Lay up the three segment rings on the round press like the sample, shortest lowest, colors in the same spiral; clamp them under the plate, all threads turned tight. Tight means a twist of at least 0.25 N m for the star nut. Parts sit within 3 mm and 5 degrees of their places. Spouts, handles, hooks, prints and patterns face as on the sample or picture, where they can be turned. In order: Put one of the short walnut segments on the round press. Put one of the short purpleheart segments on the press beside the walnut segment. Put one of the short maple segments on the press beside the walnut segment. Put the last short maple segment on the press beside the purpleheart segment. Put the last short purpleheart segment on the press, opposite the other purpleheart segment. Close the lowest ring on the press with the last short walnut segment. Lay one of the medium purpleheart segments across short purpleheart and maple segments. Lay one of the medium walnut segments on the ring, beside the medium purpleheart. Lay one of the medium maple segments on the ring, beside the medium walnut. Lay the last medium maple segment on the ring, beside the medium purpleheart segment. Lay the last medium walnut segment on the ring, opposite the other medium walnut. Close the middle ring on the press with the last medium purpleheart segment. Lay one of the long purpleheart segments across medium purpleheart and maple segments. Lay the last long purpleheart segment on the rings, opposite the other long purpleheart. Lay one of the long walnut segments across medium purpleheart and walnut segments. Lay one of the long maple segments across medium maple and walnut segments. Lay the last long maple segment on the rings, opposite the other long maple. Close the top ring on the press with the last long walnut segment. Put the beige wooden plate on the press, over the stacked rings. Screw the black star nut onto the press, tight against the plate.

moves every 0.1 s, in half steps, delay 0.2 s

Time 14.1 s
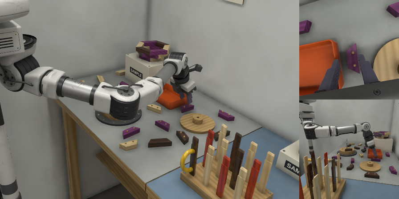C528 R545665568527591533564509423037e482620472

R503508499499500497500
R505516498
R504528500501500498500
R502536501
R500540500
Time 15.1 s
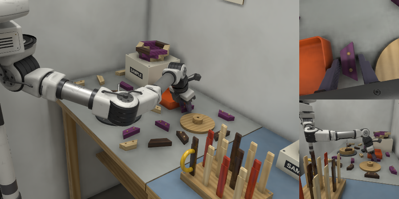C528 R546676567529590533564508423037e481626472

hold
hold
hold
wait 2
R500496500
R497472501498492499500
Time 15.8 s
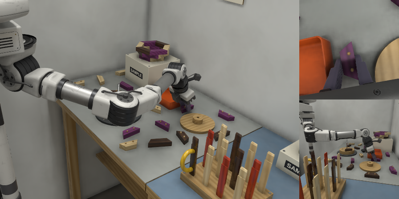C528 R546676567529590533564508423025e481626472

R493446501498480499500
R482436500500470500500
R471440499500464500500
R461448498500462500500e495490479
R452454498501462498500
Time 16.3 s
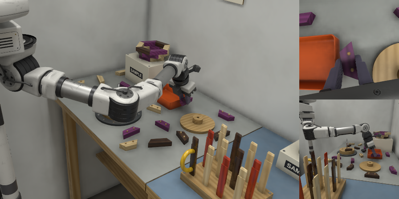C528 R543665567524590536575507434025e481621471

R445462498498462499500
R438468497498460499500
R437474496500460500500
R436478494500460500500
R433482495500462500500
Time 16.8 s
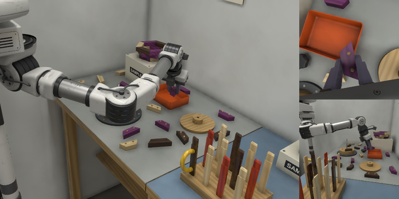C528 R528655567511590542594505465025e480619465

R433484495501462498500
R433486495501460498500
R431490494500460500500
R430494495500462500500
R431498494500462500500
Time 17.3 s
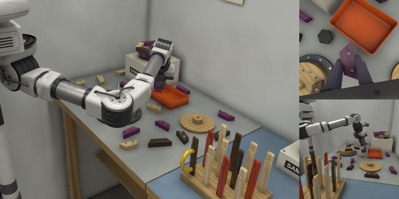C528 R511650565497590544600503500025e478619460

R431502494500462500500
R431506494501460498500
R434514493501460498500
R438524493501462498500e496524500
R451538495500462500500e495534504
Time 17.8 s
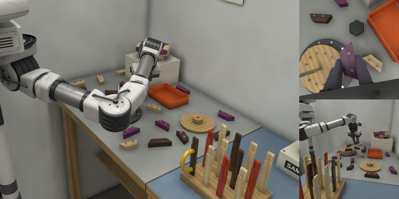C528 R492651564483590540593501536025e476621457

R464548495500464500500
R481532497500478500500
R494512499
hold
R500500500500500500500
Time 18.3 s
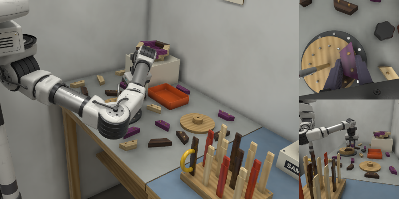C528 R482659563474590535580501560025e475628458

R500500500501500498500
R502502501504498493500
R502506501506498489500
R500512500505498491500
R497516496
R494518495
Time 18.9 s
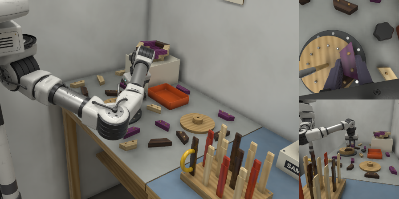C528 R483660563477590536580496560025e475628457

R492518494
R493520496
R498524499
R500518500
hold
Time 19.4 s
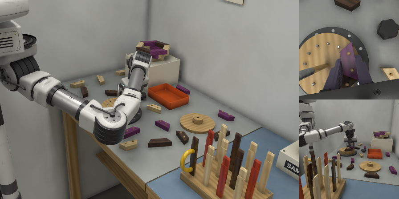C528 R481665562479590537579494561025e473631455

hold
R500500500
hold
hold
hold
R500500500500500500512
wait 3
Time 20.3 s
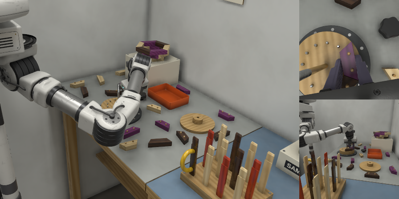C528 R481667561479590537579494561025e472632454

R502490501
R504466502
R517450502
R549456505
R574478509500496500500
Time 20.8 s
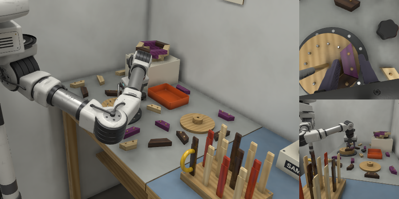C528 R482662562479591537579494561037e473630455

R577500508499484502500
R570518505498474504500
R565526504497468505500
R561530504495468504513
R556532504496468503500
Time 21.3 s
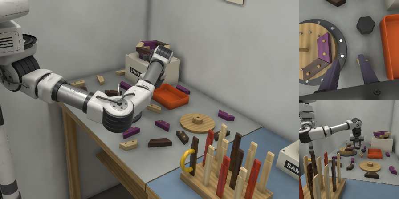C528 R500660563472590533571496571037e478625463

R544528502497474501500
R522514500497486501500
R507504499
hold
R500500500501500498500
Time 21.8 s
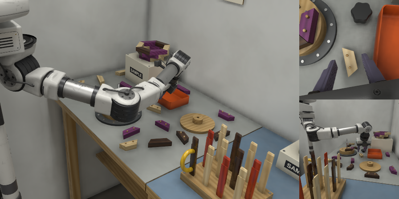C528 R511665564464590524554500584050e482624476

hold
hold
R500524500
R500548500500498500500
R500552500
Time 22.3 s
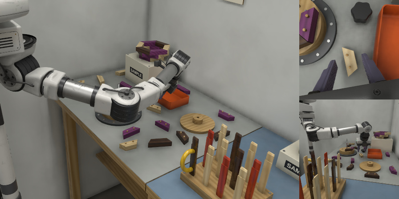C528 R511666564464590524554499584050e482624476

R500540500
R500522500
hold
hold
R500500500500500500460
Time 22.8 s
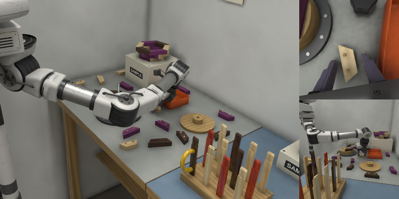C528 R511676564464590524553499585050e481629476

R500500500500500500460
R500500500500500500460
hold
hold
R500500500500500500461
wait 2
R498494499
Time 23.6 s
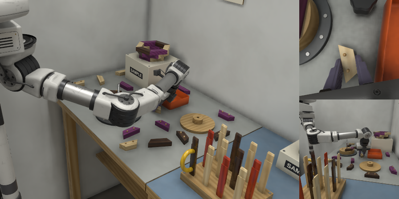C528 R511676564464590524553499585025e481629476

R499468497500494500500
R497436496500488500500
R490412493500480500500
R479404485500474500500
R461408475500470500500e506438488
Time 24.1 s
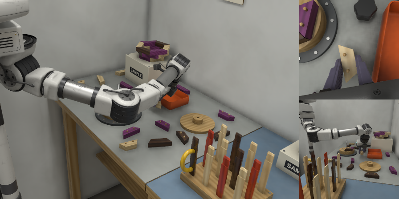C528 R510667563463590522548499588025e482625476

R446420465500470500500e500424469
R431440455499470502500e492434451
R419462447499470502500
R411486445501470503500
R411506445501470503500
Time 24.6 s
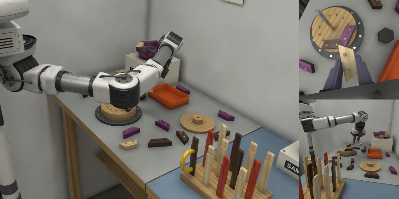C528 R496647555459591511523499597025e482609470

R417528448499470502500
R425546452499470502500e482488457
R448560466499474502500
R470560480499480502500
R486542493500488500500
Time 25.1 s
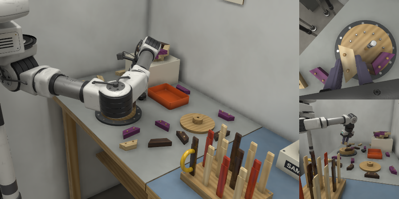C528 R475653541457590499496500600025e477609457

hold
hold
hold
R502510501
R501520503
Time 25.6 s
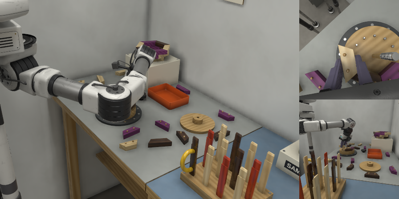C528 R472659540457590496489499599025e477612455

R499522506500498500500
R500518509
R501522507
R500526504
R499518502
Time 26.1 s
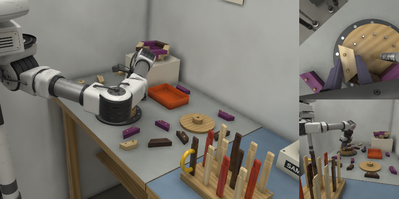C528 R472664541457590495488500599025e477613456

hold
hold
R500500500
hold
hold
hold
R500500500500500500512
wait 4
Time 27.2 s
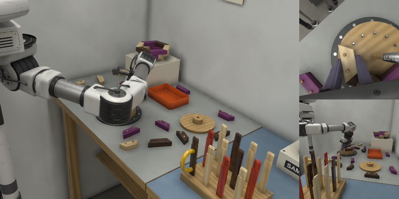C528 R472667541457590495488499599025e477615457

hold
R501490498
R501466494500498500500
R507450479500494500500
R514456447500488500500e485448463
R523474417500484500513e470430444
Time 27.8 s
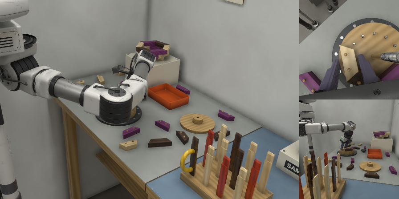C528 R473663541457590495487500599037e477614457

R527492404500482500500e462434438
R528506402500482500500e461464441
R527516404500482500500e459464445
R527522404500482500500e462470456
R528524406498482499500e461486453
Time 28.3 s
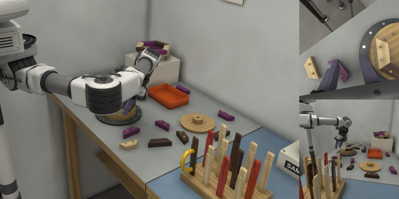C528 R478658521459591490474499597047e469600443

R525528412498482499500e467504460
R521528425500484500500
R515522445500490500500
R508512472
R504504493498498499500
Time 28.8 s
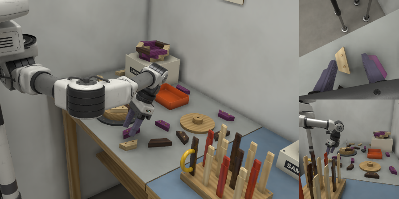C528 R485665497461591483459499591050e460598432

hold
hold
R500524500
R503548499500498500500
R504552502
